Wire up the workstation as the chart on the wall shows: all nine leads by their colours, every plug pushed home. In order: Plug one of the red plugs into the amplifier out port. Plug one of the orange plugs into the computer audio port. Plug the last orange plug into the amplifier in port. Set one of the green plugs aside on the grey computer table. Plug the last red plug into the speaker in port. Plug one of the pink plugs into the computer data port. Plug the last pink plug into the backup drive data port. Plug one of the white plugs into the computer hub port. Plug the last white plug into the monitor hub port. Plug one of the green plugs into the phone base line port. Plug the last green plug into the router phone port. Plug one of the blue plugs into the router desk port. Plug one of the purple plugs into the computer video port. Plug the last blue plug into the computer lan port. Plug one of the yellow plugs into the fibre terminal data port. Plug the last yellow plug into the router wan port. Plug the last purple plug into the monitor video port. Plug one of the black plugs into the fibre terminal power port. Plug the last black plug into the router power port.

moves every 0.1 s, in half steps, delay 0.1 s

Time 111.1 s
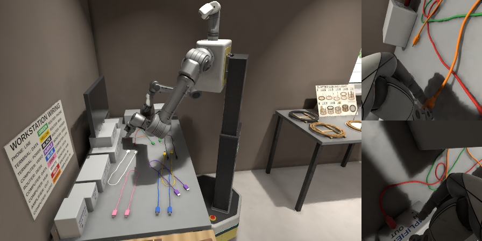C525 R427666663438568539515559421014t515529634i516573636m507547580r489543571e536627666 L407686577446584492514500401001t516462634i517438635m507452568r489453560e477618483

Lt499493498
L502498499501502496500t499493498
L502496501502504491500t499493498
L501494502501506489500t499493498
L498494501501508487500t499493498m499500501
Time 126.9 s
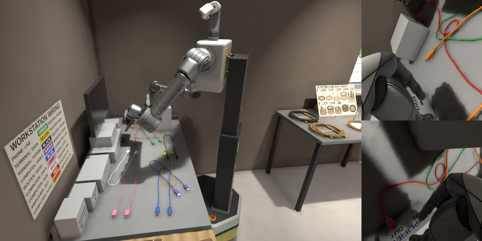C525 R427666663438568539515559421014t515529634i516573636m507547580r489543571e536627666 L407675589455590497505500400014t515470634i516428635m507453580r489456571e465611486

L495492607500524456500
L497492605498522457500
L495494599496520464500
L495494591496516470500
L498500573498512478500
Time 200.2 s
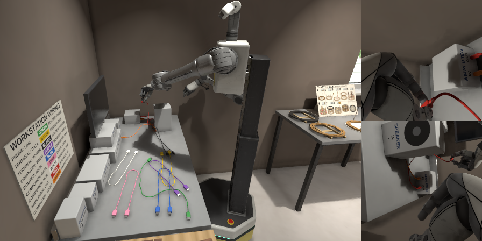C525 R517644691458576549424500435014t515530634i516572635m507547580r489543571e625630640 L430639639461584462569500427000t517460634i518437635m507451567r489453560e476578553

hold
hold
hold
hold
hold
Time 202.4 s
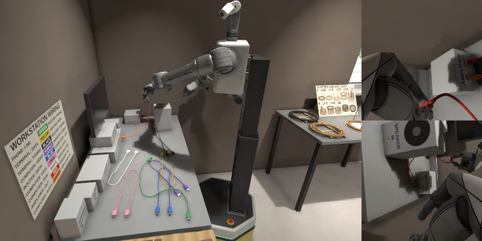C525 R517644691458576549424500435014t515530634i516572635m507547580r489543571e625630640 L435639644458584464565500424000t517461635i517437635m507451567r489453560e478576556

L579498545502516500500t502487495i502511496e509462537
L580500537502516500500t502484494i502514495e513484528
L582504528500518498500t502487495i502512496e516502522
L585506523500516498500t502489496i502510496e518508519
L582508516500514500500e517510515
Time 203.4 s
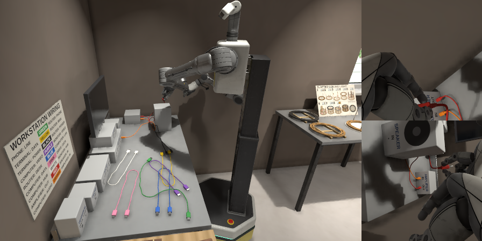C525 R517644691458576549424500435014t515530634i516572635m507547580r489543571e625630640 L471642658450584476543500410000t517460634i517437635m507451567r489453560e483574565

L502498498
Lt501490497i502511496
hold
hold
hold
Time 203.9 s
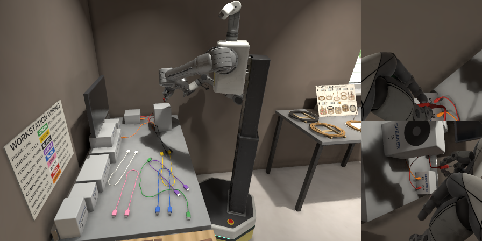C525 R517644691458576549424500435014t515530634i516572635m507547580r489543571e625630640 L472643658451584476543500410000t517460634i517437635m507451567r489453560e483575565

hold
hold
hold
hold
hold
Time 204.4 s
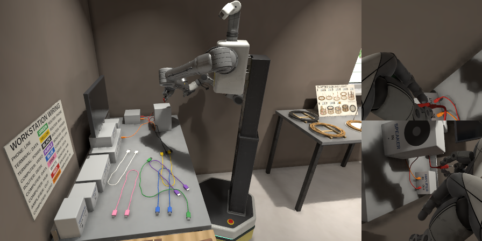C525 R517644691458576549424500435014t515530634i516572635m507547580r489543571e625630640 L472643658451584476543500410000t517460634i517437635m507451567r489453560e483575565

hold
hold
hold
hold
hold
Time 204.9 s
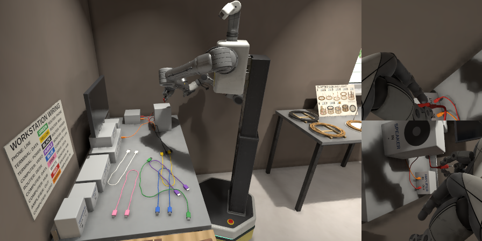C525 R517644691458576549424500435014t515530634i516572635m507547580r489543571e625630640 L472643658451584476543500410000t517460634i517437635m507451567r489453560e483575565

hold
hold
hold
hold
hold
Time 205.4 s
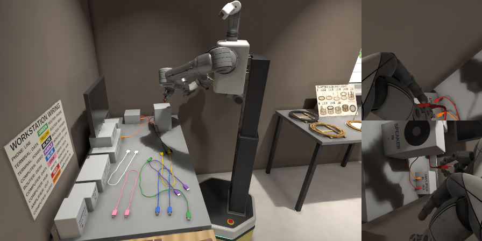C525 R517644691458576549424500435014t515530634i516572635m507547580r489543571e625630640 L472643658451584476543500410000t517460634i517437635m507451567r489453560e483575565

hold
hold
hold
hold
hold
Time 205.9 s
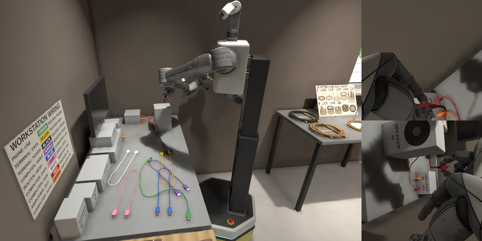C525 R517644691458576549424500435014t515530634i516572635m507547580r489543571e625630640 L472643658451584476543500410000t517460634i517437635m507451567r489453560e483575565

hold
hold
hold
hold
hold
hold
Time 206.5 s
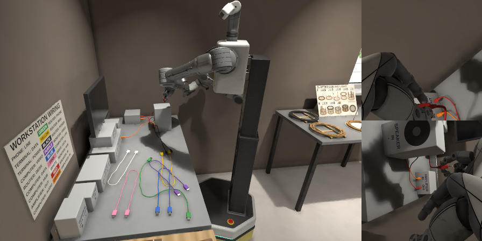C525 R517644691458576549424500435014t515530634i516572635m507547580r489543571e625630640 L472643658451584476543500410000t517460634i517437635m507451567r489453560e483575565

hold
hold
hold
hold
hold
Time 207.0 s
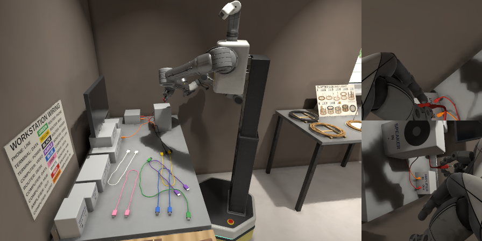C525 R517644691458576549424500435014t515530634i516572635m507547580r489543571e625630640 L472643658451584476543500410000t517460634i517437635m507451567r489453560e483575565

hold
hold
hold
hold
hold
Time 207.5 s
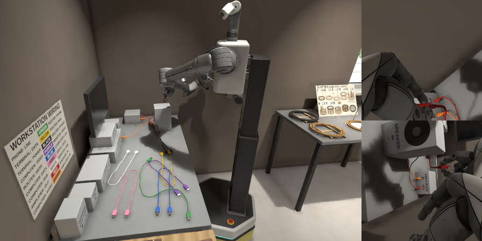C525 R517644691458576549424500435014t515530634i516572635m507547580r489543571e625630640 L472643658451584476543500410000t517460634i517437635m507451567r489453560e483575565

hold
hold
hold
hold
hold
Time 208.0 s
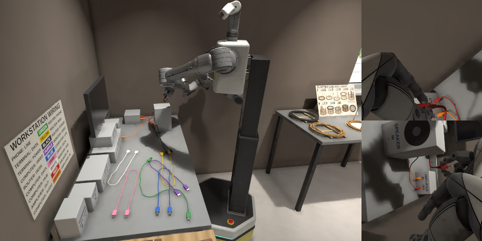C525 R517644691458576549424500435014t515530634i516572635m507547580r489543571e625630640 L472643658451584476543500410000t517460634i517437635m507451567r489453560e483575565

hold
hold
hold
hold
hold
Lt501489497
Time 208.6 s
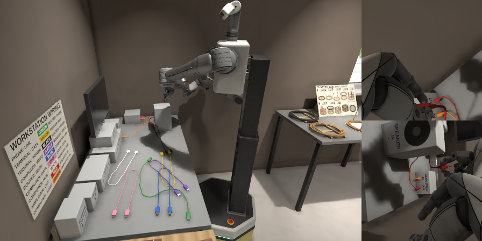C525 R517644691458576549424500435014t515530634i516572635m507547580r489543571e625630640 L472643658451584476543500410000t517460634i517437635m507451567r489453560e483575565

Lt501489497
Lt501489496
hold
hold
hold
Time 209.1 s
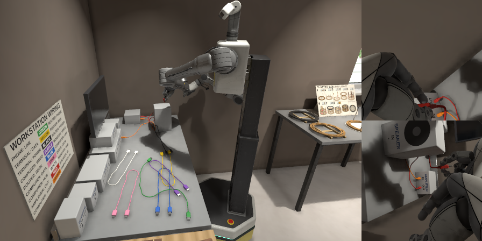C525 R517644691458576549424500435014t515530634i516572635m507547580r489543571e625630640 L472643658451584476543500410000t517460634i517437635m507451567r489453560e483575565

B494497500
B481492500
B468487500
Lt501489497 B462484499
Lt501489497 B464484499
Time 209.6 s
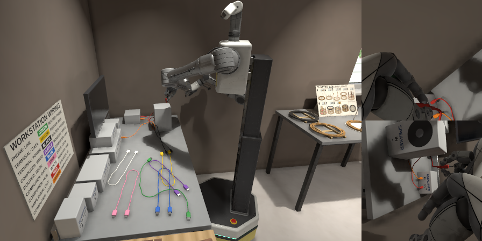C525 R527644693458577549424500435014t515530634i516572635m507547580r489543571e638630642 L482643659451584476543500410000t517460634i517437635m507451567r489453560e496575567

Lt500493498 B474489500
Lt500491496i501509497 B488495500
Lt499503502i499496503m500501513r500503511
Lt499502502i499498502
Lt500501502i500500502
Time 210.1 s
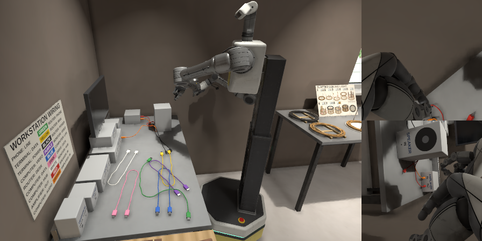C525 R537644694458576549424500435014t515530634i516572635m507547580r489543571e645630643 L492643661451584477543500410000t518456633i518441635m507453575r489456566e503575568

Lt500497500i500504500
R512496498 L512494498t500498500i500505500
Lt501492498i502508497m500500499r500500499
R497498496 Lt502485495i503514494m500500496r500500497
L495500497t502481492i503518492r500500497
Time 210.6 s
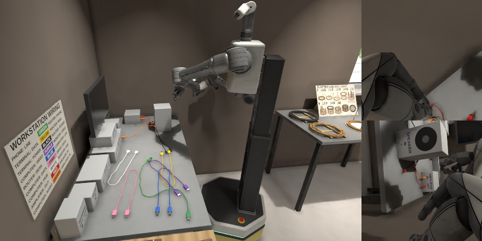C525 R538644695458576549424500435014t515530634i516572635m507547580r489543571e645630643 L493643661451584477543500410000t517456635i518443636m507452580r489456571e503575568

Lt502482493m500500497r500500497
Lt503484493i502517493m500500497r500500497
Li503517493m500500497r500500497
Lt503485493i503516493m500500497r500500497
Li503515493m500500497r500499497
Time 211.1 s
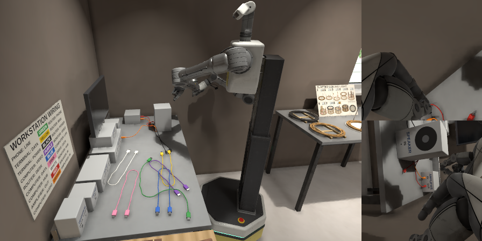C525 R537644695458576549424500435014t515530634i516572635m507547580r489543571e645630643 L492643661451584477543500410000t518454634i518443635m507452574r489456566e503575568

Lt503486493m500500497r500499497
Lt503486493i503514494m500500497r500499497
Lt503487493m500500497r500499498
Li502513494m500499497r500499498
Lt503488494r500499499
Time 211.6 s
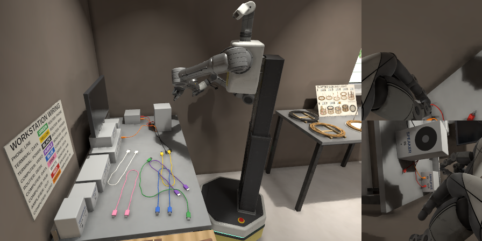C525 R537644695458576549424500435014t515530634i516572635m507547580r489543571e645630643 L492643661451584477543500410000t518454633i521444635m507452570r489455561e503575568

Li499512494
L503492493t503489495i499511495
L504474477500496500500t501497497i499505497m500501503r500501503
L504454457500492500500t498509500i496491501m500501506r500501506
L504440432500488500500t497517501i495483503m500501511r500504508
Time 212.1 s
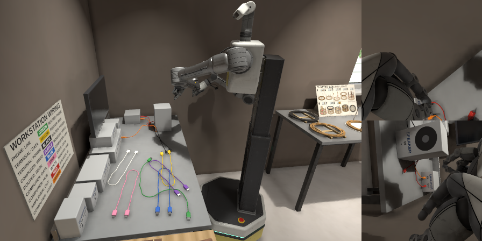C525 R537644695458576549424500435014t515530634i516572635m507547580r489543571e645630643 L493638657451584475545500411000t518457631i521443634m507452571r489455563e500573564

L505436414500482500500i496484503m500501510r500502507e459478455
L506458399500478500500t498508501i498492501r500501505e464490448
L507484391500474498500t500501501e471510442
L506508387501470496500e478528437
L504526389503470493500t500498501e486538431
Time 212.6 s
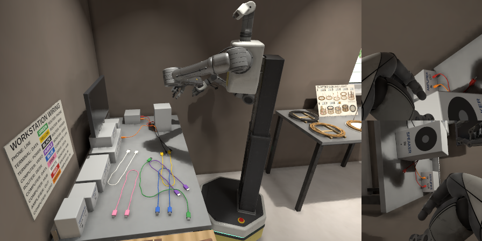C525 R537644694458576549424500435014t515530634i516572635m507547580r489543571e645630644 L494629633457585470560501420014t515470633i517428637m507453581r489457571e491572551

L503542394504470491500t500498500e493548426
L502556398506468489500t500498500e500556423
L503568406508470488500t500498500e506558422
L503574414510472490500e512556423
L503574426511476492500e516552430
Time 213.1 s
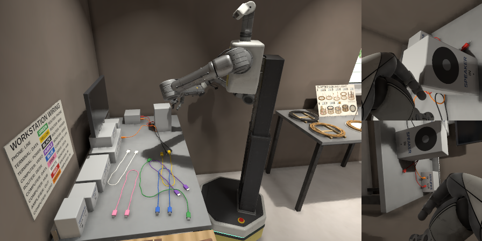C525 R537644694458576549424500435014t515530634i516572635m507547580r489543571e645630644 L496644606475591467579500439011t516468634i517428637m507453581r489457571e490585530

L503570438509480494500e518544440
L502558453507486495500t500499500
L502542467506490497500
L503522483
L501504494500498500500
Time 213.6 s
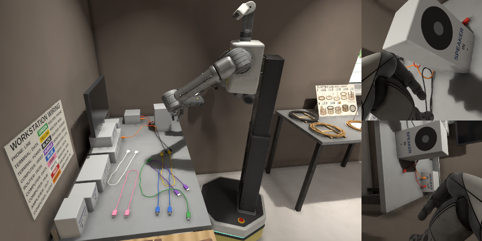C525 R537644694458576549424500435014t515530634i516572635m507547580r489543571e645630644 L496660594484594471587500452010t516466634i517428637m507453581r489457571e494596515

hold
hold
Le494490503
Le477464516
Le463436531
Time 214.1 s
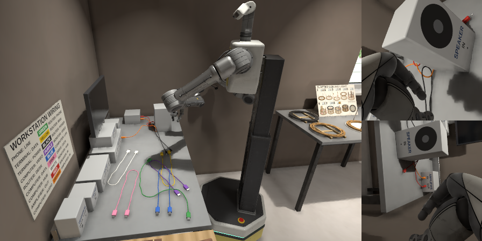C525 R537644694458576549424500435014t515530634i516572635m507547580r489543571e645630644 L496660594484594471588500452010t516466634i517428637m507453581r489457571e494595515

Lt500500501e461424542
Le465420545
Le470420550
Le477420555
L502498498e486434547
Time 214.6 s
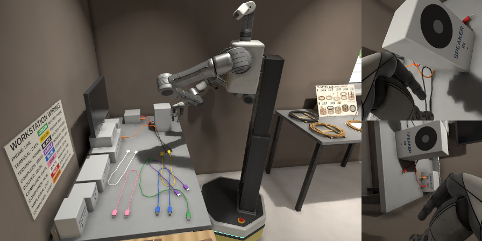C525 R537644695458576549424500435014t515530634i516572635m507547580r489543571e645630644 L496660594483594471588500452010t516466635i517428637m507453581r489457571e485576526

Le494466525
hold
hold
hold
hold
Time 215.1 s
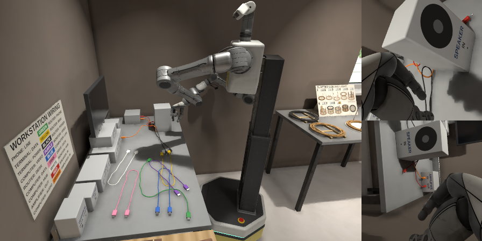C525 R537644694458576549424500435014t515530634i516572635m507547580r489543571e645630644 L496660593484594471588500452010t516466635i517428637m507453581r489457571e483568532

B501504502
B503514507
B505529513
B508542518
B510551523
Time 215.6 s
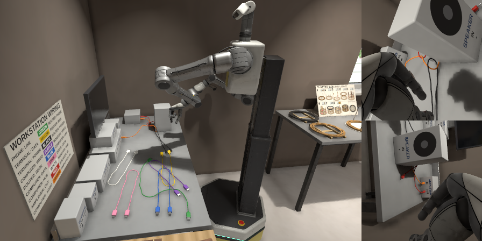C525 R530645686456577547426499433014t515530634i516572635m507547580r489543571e640630638 L492660584485594469589500454010t516466635i517428637m507453581r489457571e481568523

B510555525
B510554524
B509547522
B507536517
B504523511
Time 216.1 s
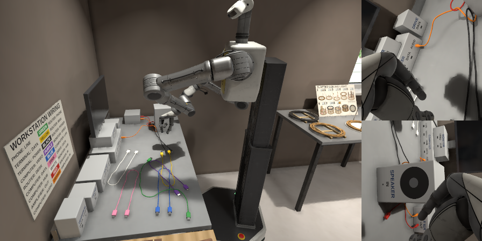C525 R508644651453576544432500427014t515530634i516572635m507547580r489543571e622630615 L479660546488594469593500462010t516466635i517428637m507453581r489457571e473568487

hold
hold
L502498506
hold
hold
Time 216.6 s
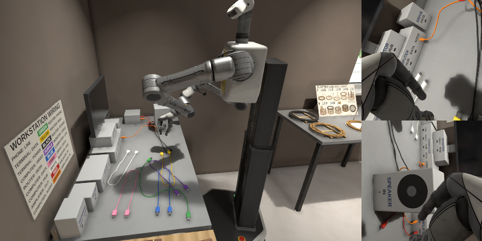C525 R506645647452576543433500426014t515530634i516572635m507547580r489543571e619630610 L478660542488594469593500463010t516466635i517428637m507453581r489457571e473568479

hold
hold
hold
hold
hold
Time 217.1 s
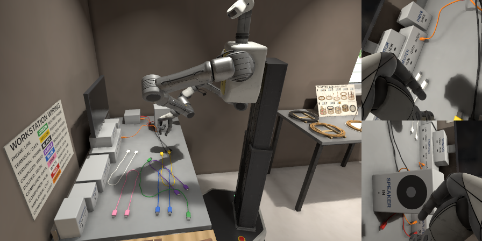C525 R506644647452576543433500426014t515530634i516572635m507547580r489543571e619630610 L478660541488594469593500463010t516466635i517428637m507453581r489457571e472568479

R492474498494510494500 L500498504500498500500t500499500
R480448501487522487500 L501498510502494500500
R468436506481534483500e399520529 L499500514502490500500
R458438510475542479500e376518532 L499504518502488500500
R446452511471544481500e368510533 L501508516502490500500
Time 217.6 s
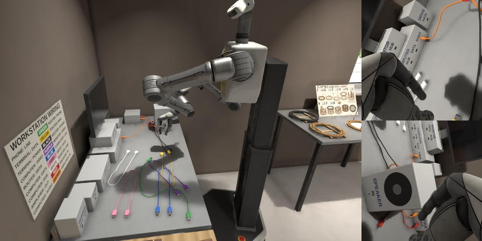C525 R501635648468585541420499440014t515530634i516572635m507547580r489543571e607633614 L477660544490595469595500469009t516466635i517428637m507453581r489457571e473569481

R441470513471544483500e369504525 L501510510502490500500
R441490515469544486500e382500508 L500512506502488500500
R445504515467544488500e398498495 L500512504502488500500
R453520512468544492500 L502512502502488500500
R461532512468542494500 L502514502502488500500
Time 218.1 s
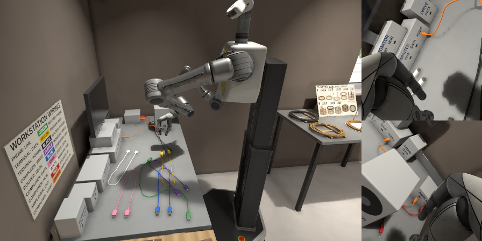C525 R487632652495598520403500478014t515530634i516572635m507547580r489543571e575634618 L477664547494595469598500479009t516466635i517428637m507453581r489457571e475574484

R470540510468542498500 L502514502502488500500
R476546509468544500500e485502483 L500512502502490500500
R480550507466544504500e501504486 L502512502504490500500
R486550509468544508500e513506489 L502514500504488502500
R490552509468544510500e526508491 L500514500502488502500
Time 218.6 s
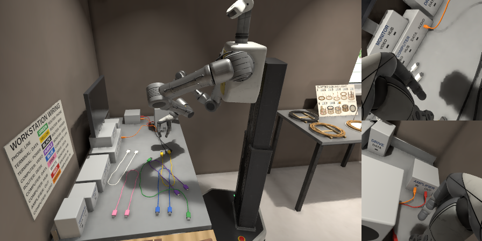C525 R479644653498599488402500518014t515530634i516572635m507547580r489543571e566634612 L477668548498596471599499490009t516466635i517428637m507453581r489457571e477578485

R490556507469544512500e538506496 L500512500502488500500
R492558506469544516500e550506497 L502514502502488500500
R494560506471544520500e556506497 L502516502502488500500
R494564504473544521500e554506491 L500516500502490500500
R494566502475544523500e547506484 L500516500502490500500
